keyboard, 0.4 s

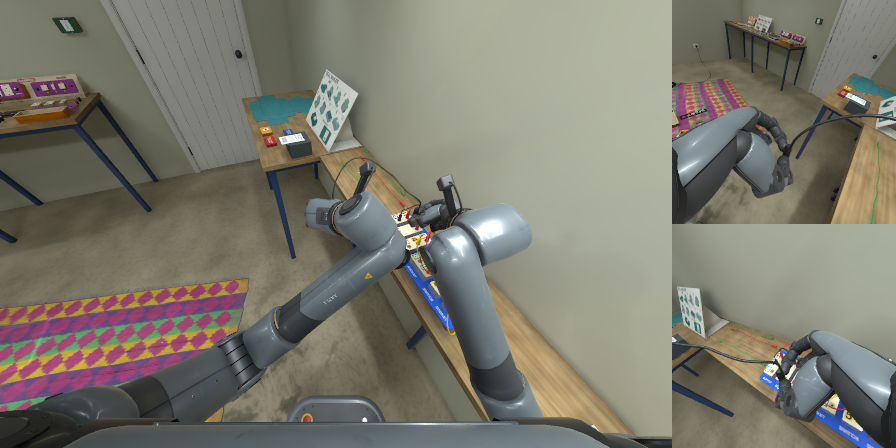R 186 384 369, -55 70 47, 75 16 64, 0, tips 17 36 107, 25 57 109, 6 45 64, -14 43 57. L -11 392 399, 24 71 67, 97 -13 -21, 0, tips 17 -35 108, 25 -56 109, 6 -46 63, -14 -43 56. Base. Head 0 48. Camera 621, 0 74 67, 100 0 0

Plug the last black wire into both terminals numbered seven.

L> thumb -1 -1 0 index 0 -1 1 B 0 0 -14.2
